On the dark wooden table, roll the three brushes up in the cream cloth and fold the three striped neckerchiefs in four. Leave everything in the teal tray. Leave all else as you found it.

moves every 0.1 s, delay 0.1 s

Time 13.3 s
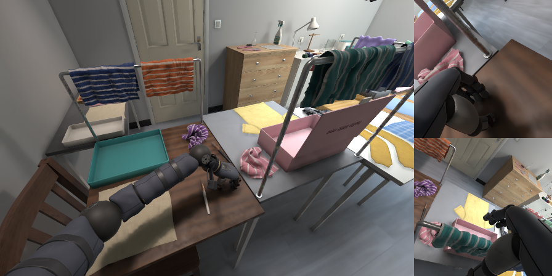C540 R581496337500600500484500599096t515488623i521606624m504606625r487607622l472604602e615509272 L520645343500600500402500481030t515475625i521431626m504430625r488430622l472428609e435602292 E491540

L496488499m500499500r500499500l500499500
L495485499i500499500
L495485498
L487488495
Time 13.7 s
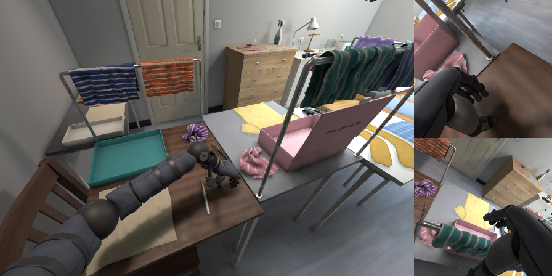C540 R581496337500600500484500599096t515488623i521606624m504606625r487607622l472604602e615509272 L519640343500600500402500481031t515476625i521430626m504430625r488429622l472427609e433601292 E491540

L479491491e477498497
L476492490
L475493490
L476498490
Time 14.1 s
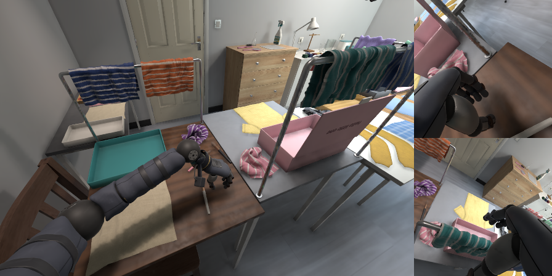C540 R581496337500600500484500599096t515488623i521606624m504606625r487607622l472604602e615509272 L511636339500600501402500481032t515476625i521430626m504430625r488429622l472427609e425600291 E491540

L477503491
L477506491
L478505491
L487503494
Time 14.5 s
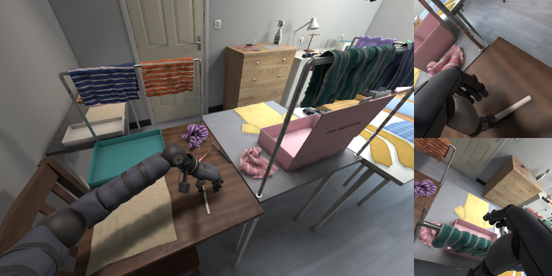C540 R581496337500600500484500599096t515488623i521606624m504606625r487607622l472604602e614509272 L500637335500600501402500481032t515476625i521430626m504430625r488429622l472427609e415602287 E491540

L496501498
hold
hold
L500505500
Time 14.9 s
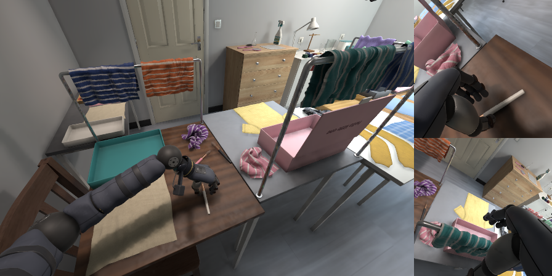C540 R581496337500600500484500599096t515488623i521606624m504606625r487607622l472604602e614509272 L498638334500600500402500481032t515476625i521430626m504430625r488429622l472427609e412603285 E491540

L499510500
L500512500
L500511500
L500508499
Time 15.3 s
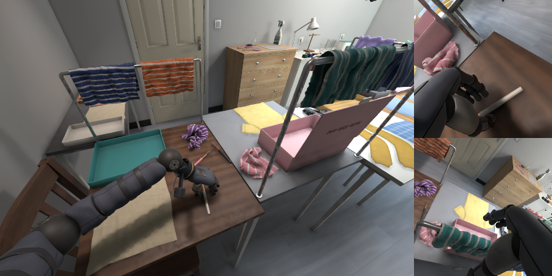C540 R581496337500600500484500599096t515488623i521606624m504606625r487607622l472604602e615509272 L498642334500600500402500481032t515476625i521430626m504430625r488429622l472427609e413604284 E491540

L500506500
L500504500
L500504500
L500504500
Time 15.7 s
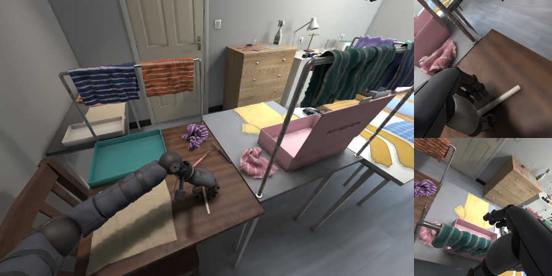C540 R581496337500600500484500599096t515488623i521606624m504606625r487607622l472604602e615509272 L498644334500600500402500481032t515476625i521430626m504430625r488429622l472427609e413605283 E491540

L500504500
hold
hold
Lt500497500i500501500r500504500l500504500
L500500500t500493499i500504500m500501500r500506500l500506500
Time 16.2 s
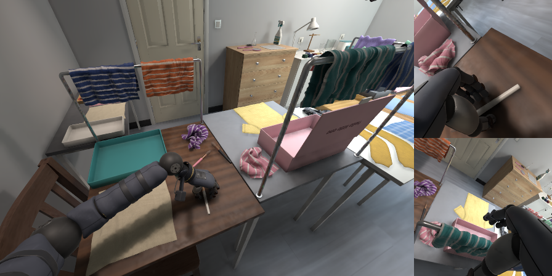C540 R581496337500600500484500599096t515488623i521606624m504606625r487607622l472604602e615509273 L498645334500600500402500481032t515476625i521430626m504430625r488429622l472427609e413605283 E491540

L500499500t501489498i500506499m500503500
Lt501488497i500507498m500504499r500504500l500504500
Lt501491498i500505499m500504499r500503500l500503500
Li500504499m500503499r500503500l500503500
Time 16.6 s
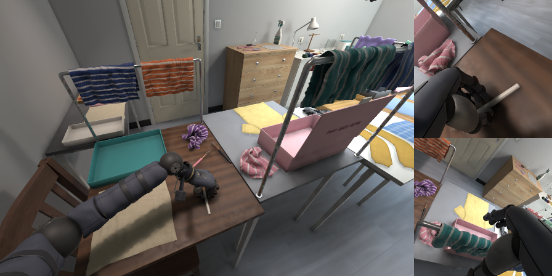C540 R581496337500600500484500599096t515488623i521606624m504606625r487607622l472604602e615509272 L498645334500600500402500481015t516465622i521437624m504433625r488436622l472434609e413605283 E491540

Lt499504502i500501501m500503501r500505500l501505500
Lt499508502i500496501m500503501r500505500l501505500
Lm500503501r500505500l500505500
L499497500m500505500r500505500l500504500
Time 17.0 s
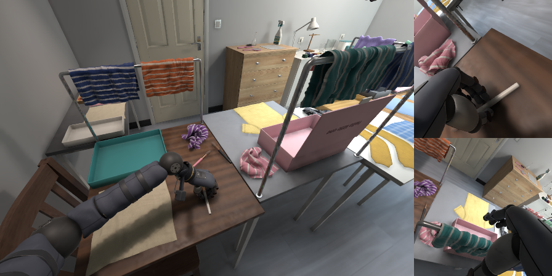C540 R581496337500600500484500599096t515488623i521606624m504606625r487607622l472604602e615509272 L498645334500600500402500481017t515468624i521436625m504436625r488441622l473439609e413605283 E491540

L499493500m500505500r500505500l500504500
L500490500m500505500r500505500l500505500
L500489499m500505500r500504500l500505500
L498486498m500505500
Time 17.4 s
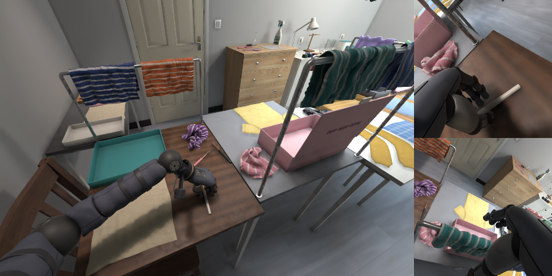C540 R581496337500600500484500599096t515488623i521606624m504606625r487607622l472604602e615509272 L498642334500600500402500481018t515471624i521434625m504442625r488447622l472445609e413604284 E491540

L495482498m500505500
L494482498t500499500m500503500r500499500l500499500
L496489498t500495499i500502499m500500499r500496500l500496500
Lt500497500i500503500m500502500r500501500l500501500
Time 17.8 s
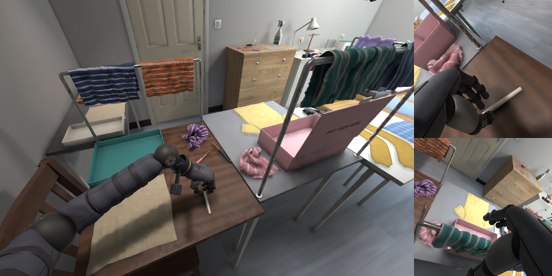C540 R581496337500600500484500599096t515488623i521606624m504606625r487607622l472604602e615509272 L496635333500600500402500481015t515470624i521434625m504447625r488448622l472446609e411602284 E491540

Lt500495500i500504500l500502500
L500500500
Lt500496501i500504501
Lt500496500i500504500
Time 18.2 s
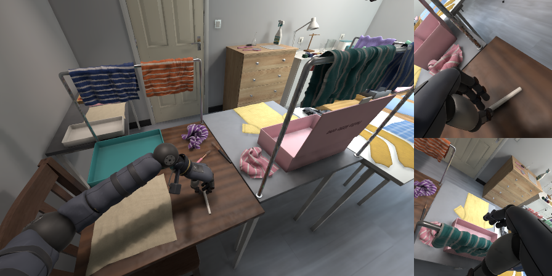C540 R581496337500600500484500599096t515488623i521606624m504606625r487607622l472604602e615509272 L496635333500600500402500481007t515465624i521438625m504449626r488449622l472447609e410602284 E491540

Lt500495500i500505500
L501502500t500506500i500497500m500487500r500489500l500489500
L502506502500500498500t500509500i500493500l500486500
L503510503501500497500t500506500i500497500m500491500r500492500l500492500
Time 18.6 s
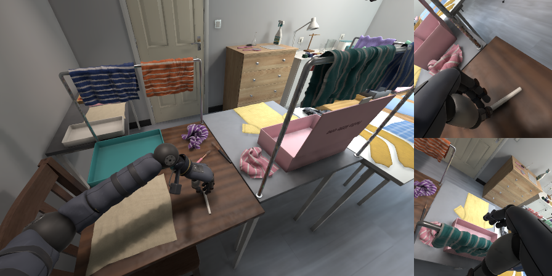C540 R581496337500600500484500599096t515488623i521606624m504606625r487607622l472604602e615509272 L496635333500600500402500481008t515465624i521440626m504443625r488444622l472442609e410602284 E491540

L503511503501500496500t500508500i500493500m500492500r500490500l500491500
L503511502r500492500l501493500
L501510501500500498500
L500509500
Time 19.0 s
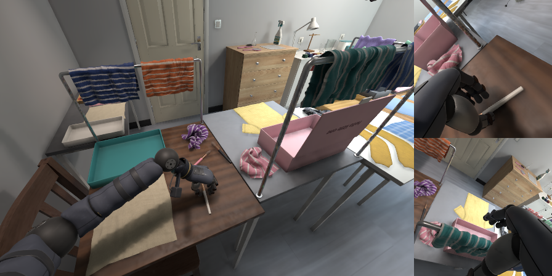C540 R581496337500600500484500599096t515488623i521606624m504606625r487607622l472604602e615509272 L498640335505600501402505481026t515473624i521432626m504433625r488433622l472431609e411605283 E491540

L500508500500500500500
L500507500
L500506500
L500504500
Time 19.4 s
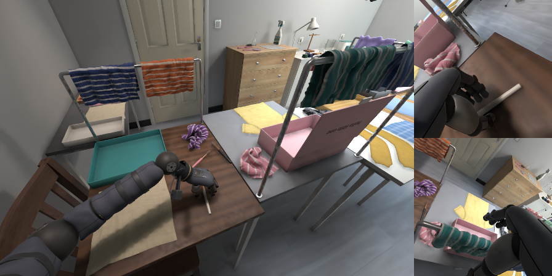C540 R581496337500600500484500599096t515488623i521606624m504606625r487607622l472604602e615509272 L498643334505600501402505481028t515475624i521432626m504432625r488432622l473429609e412606282 E491540

L500503500
L500503500
hold
hold
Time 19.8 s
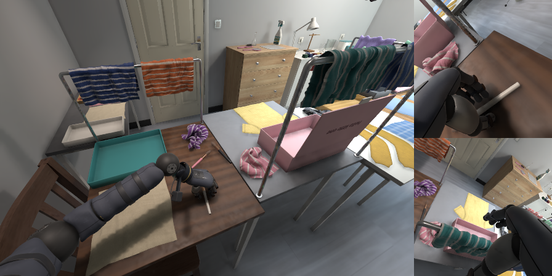C540 R581496337500600500484500599096t515488623i521606624m504606625r487607622l472604602e615509272 L498645335505600501402505481028t515475624i521432626m504432625r488431622l473429609e412607281 E491540

hold
Lt500494500i500506500m500505500r500505500l500505500
hold
Li500506500m500505500r500505500
Lt500496500i500506500m500506500r500505500l500505500
Lt500496500i500506500m500505500r500505500l500505500
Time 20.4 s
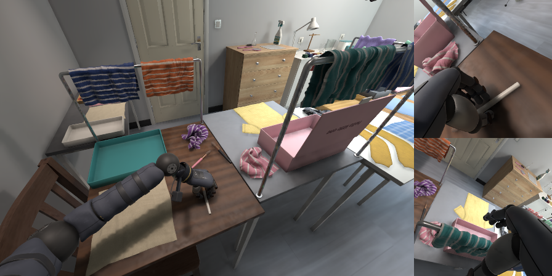C540 R581496337500600500484500599096t515488623i521606624m504606625r487607622l472604602e615509272 L498645335505600501402505481017t515469624i521437626m504437626r488436622l473434609e412607281 E491540

Lt500496500i500506500m500506500r500505500l500505500
Lt500495500i500502500m500506500r500505500l500505500
Lt500499499i500503499m500501499r500506500l500506500
Lt500494498i500505498m500501499r500506500l500507500
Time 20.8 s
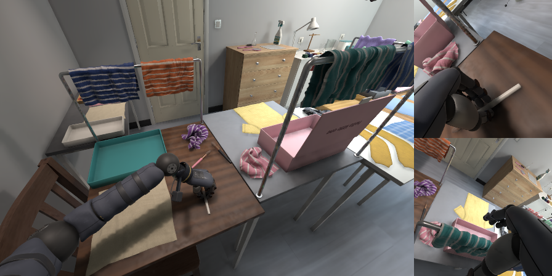C540 R581496337500600500484500599096t515488623i521606624m504606625r487607622l472604602e615509272 L498645335505600501402505481010t515467625i521442626m504442626r488442622l473440609e412607281 E491540

Lt500492497i500506498m500501498
Lr500502499
Lr500502499
Lr500503499
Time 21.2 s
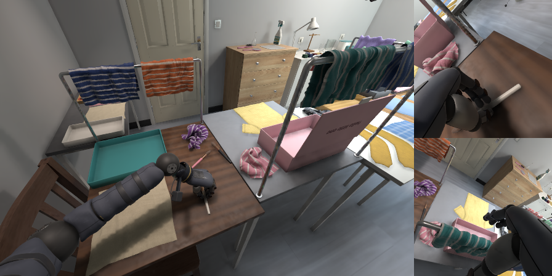C540 R581496337500600500484500599096t515488623i521606624m504606625r487607622l472604602e615509272 L498644335505600501402505481007t515465624i521443626m504443625r487447622l473447609e412607281 E491540

Lr500502499
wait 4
L499497500
L499493500
L500491500t501495499m500501500
L500490500
L499488499t500498500i500502500m500501500
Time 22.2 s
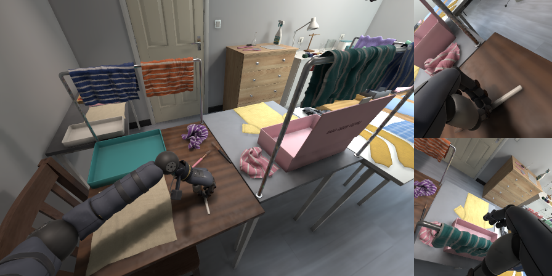C540 R581496337500600500484500599096t515488623i521606624m504606625r487607622l472604602e615509272 L498642334505600501402505481000t515460622i521447624m504444624r487448621l473447609e411606282 E491540

L498487498t499502502i500500501m500502501r500501501
L498487498t499500502i500502501m500503501
L498487499t500499501m500504500r500501500
L499491499t500497500m500502500
